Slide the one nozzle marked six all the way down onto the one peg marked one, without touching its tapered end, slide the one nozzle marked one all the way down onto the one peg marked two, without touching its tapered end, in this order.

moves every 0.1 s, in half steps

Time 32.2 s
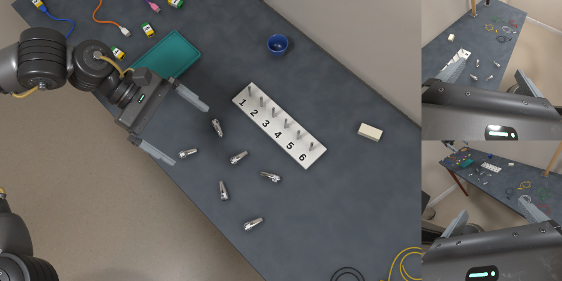C569 R511682177500550586600495503110e481677072 L468700323572556458448503414110e357673333

L500500500500500500496
L500502500498498502500
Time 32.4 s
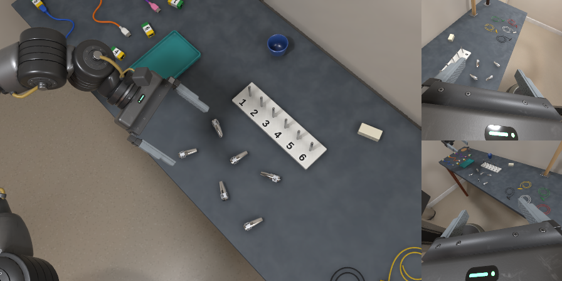C569 R511682177500550586600495503110e481677072 L468700323572556458448502414106e357673333

L502504498495494507492
L502508498491488513500
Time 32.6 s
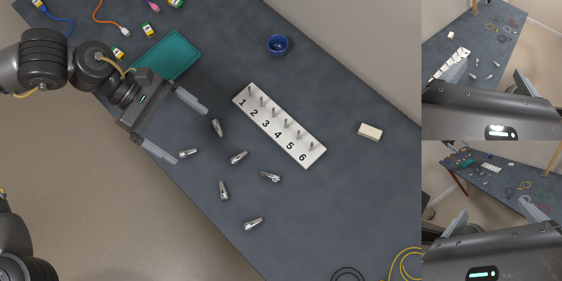C569 R511682177500550586600495503110e481677072 L468701322571557459451498413102e357673334

L504512498488482517496
L504516496484480522500
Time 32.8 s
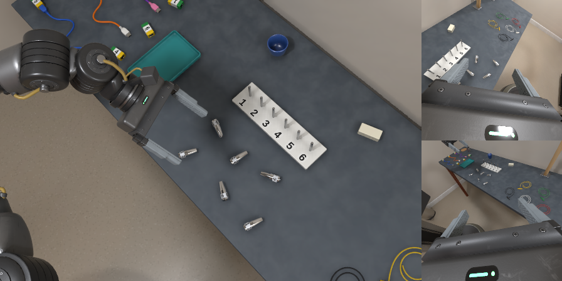C569 R511682177500550586600495503110e481677072 L468702322570560461458490410098e358672334

L504518496482478524496
L506520495482478524500
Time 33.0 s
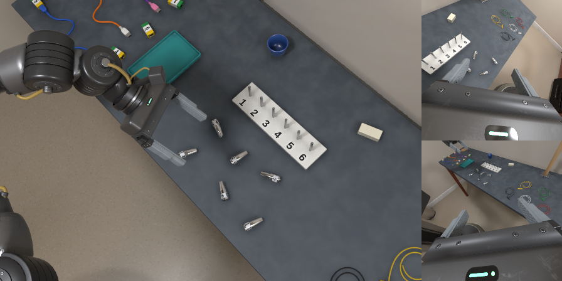C569 R511682177500550586600495503110e481677072 L469704322567564463467480408094e360670335

L506520495482478524496
L506520495482478524500
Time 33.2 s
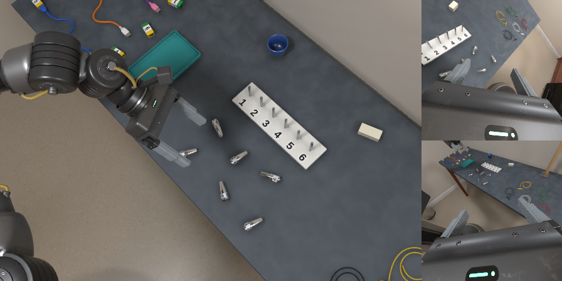C569 R511682177500550586600495503110e481677072 L469706321564567464477471407090e362669336

L506520495482478524496
L506522495484478522500
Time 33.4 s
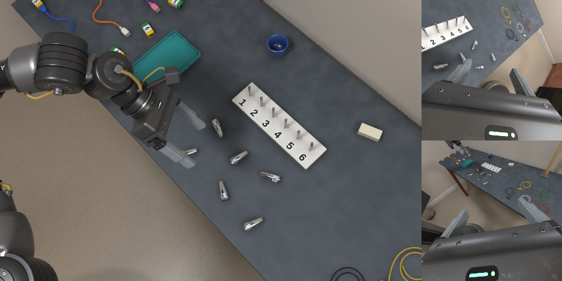C569 R511682177500550586600495503110e481677072 L470709321561571464488464408086e365668338

L506522495484476524496
L504522496482478524500e527500513
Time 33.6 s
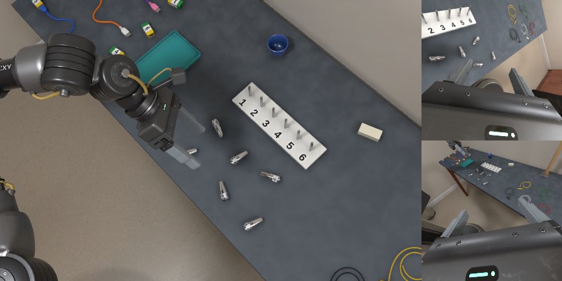C569 R511682177500550586600495503110e481677072 L471711320558574465500457410082e367667339

L505522493482478524496
L505524493482478524500
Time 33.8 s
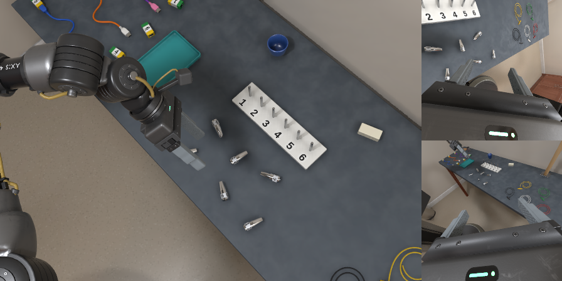C569 R511682177500550586600495503110e481677072 L471714319554576465512452413078e371667341

L506524495482478524496
L506524495482478524500
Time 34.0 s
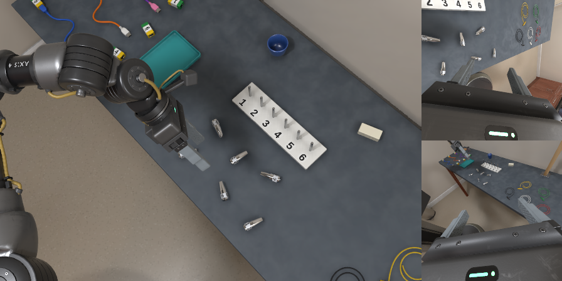C569 R511682177500550586600495503110e481677072 L472717319550579464524447418074e374666342

L505524493482478524496
L505524493484478524500
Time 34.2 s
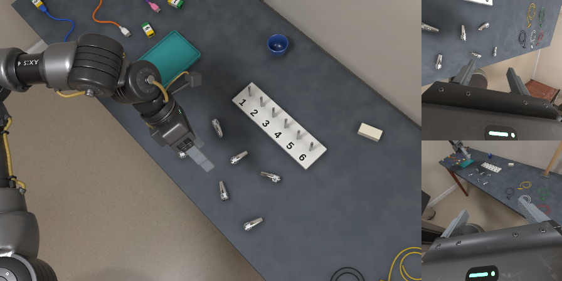C569 R511682177500550586600495503110e481677072 L472719318546581462535445425070e377666343

L506524495484476524496
L505526493482478524500
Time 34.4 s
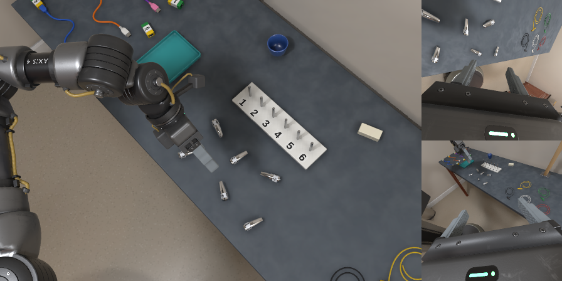C569 R511682177500550586600495503110e481677072 L473722318542582461547444432066e381665344

L505526493482478524496
L505526493482476522500
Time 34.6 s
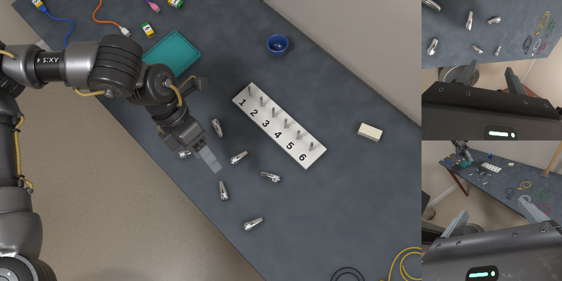C569 R511682177500550586600495503110e481677072 L474725317538583459558444440062e384665345

L505526493482478524496
L505524493482478524500
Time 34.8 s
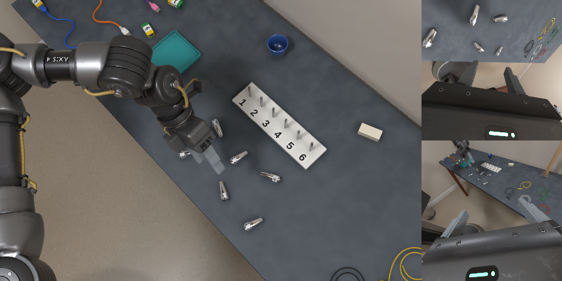C569 R511682177500550586600495503110e481677072 L474728316534583456567446449058e388666346

L505526493482478524496
L505526493482476524500
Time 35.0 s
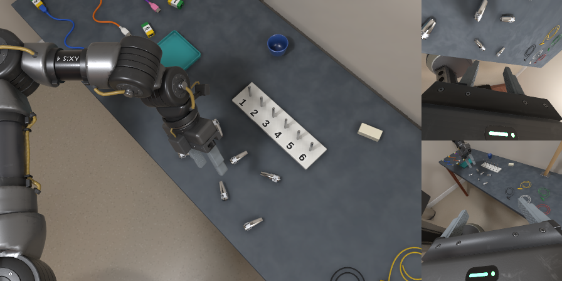C569 R511682177500550586600495503110e481677072 L475731316530583453576450459054e391666346

L505524493484478522496
L503526494484478524500
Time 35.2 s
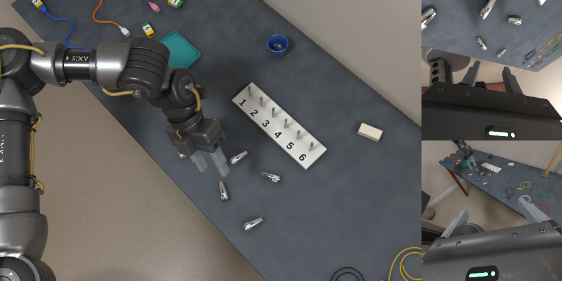C569 R511682177500550586600495503110e481677072 L475734315527583450583454469050e394666347

L503526494482478524496
L503526492482478524500
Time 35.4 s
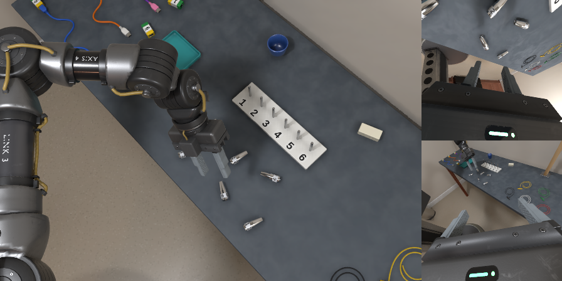C569 R511682177500550586600495503110e481677072 L476737314524581447590461480046e397667347

L505526493482478522496
L503526494482476524500
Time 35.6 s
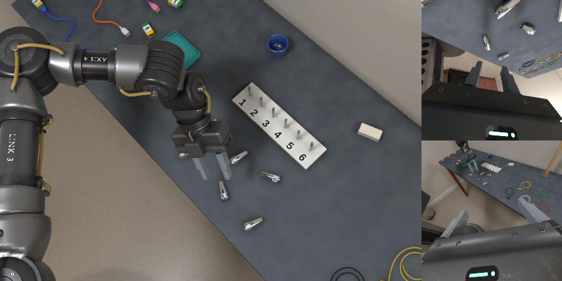C569 R511682177500550586600495503110e481677072 L476740313521580443594468490042e400667348

L503524494482478524500
L503524492482478524500
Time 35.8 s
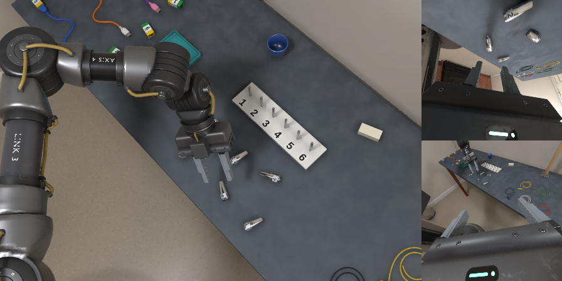C569 R511682177500550586600495503110e481677072 L477742313519577439597476500042e402668348

L503526492482478524500
L501524494484478522500
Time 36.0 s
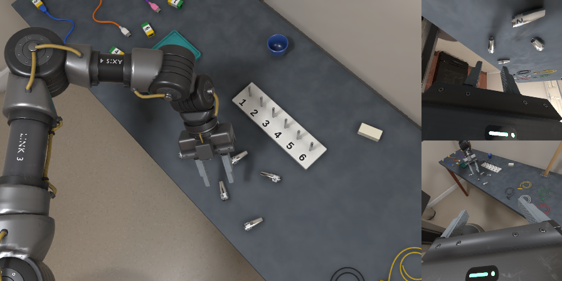C569 R511682177500550586600495503110e481677072 L477745312517575436599486510042e405669348

L501524494484478522500
L501518494488482517500
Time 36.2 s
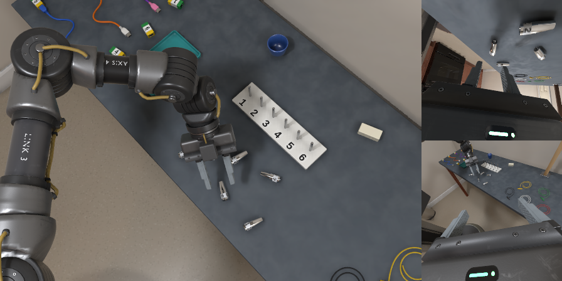C569 R511682177500550586600495503110e481677072 L477748311517572433598495519042e407670348

L502512496491488513500
L500508498495494507500
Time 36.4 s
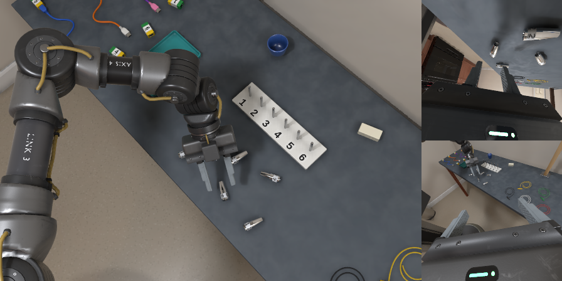C569 R511682177500550586600495503110e481677072 L477749311516571432597499522042e408670348

hold
hold
L500500498500500500500
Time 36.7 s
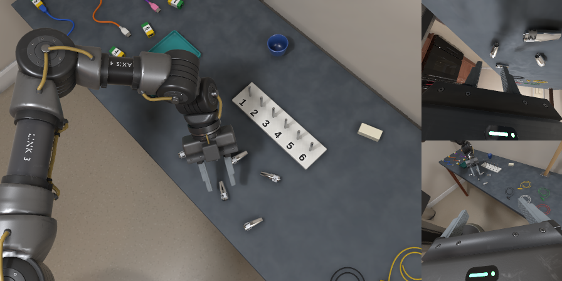C569 R511682177500550586600495503110e481677072 L477749311516571431597500523042e408670348

L500504496
L502510496500498500500
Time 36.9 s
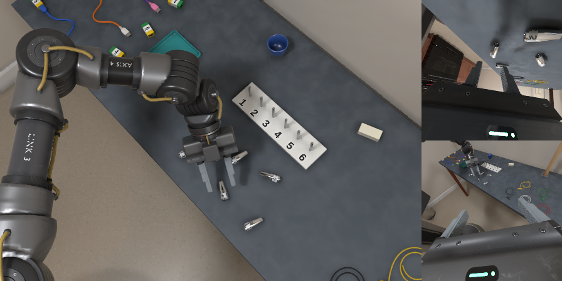C569 R511682177500550586600495503110e481677072 L477750310516571431597500523042e409670348

L501518494
L501522490500498500500
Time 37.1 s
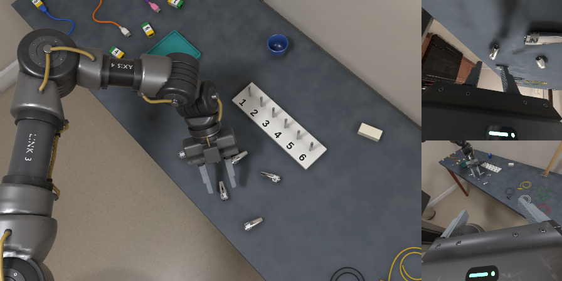C569 R511682177500550586600495503110e481677072 L478752310517571431597500524042e409670348

L503526488
L503526490
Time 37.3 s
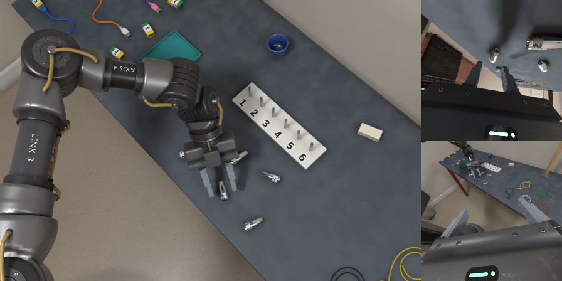C569 R511682177500550586600495503110e481677072 L478754308517571431597500524042e410671348

L503522492500498500500
L501516494
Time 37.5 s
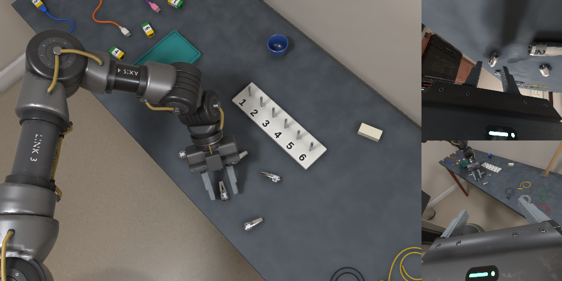C569 R511682177500550586600495503110e481677072 L478757307517571432597500525042e411672348

L500510496
L500506496500500500500
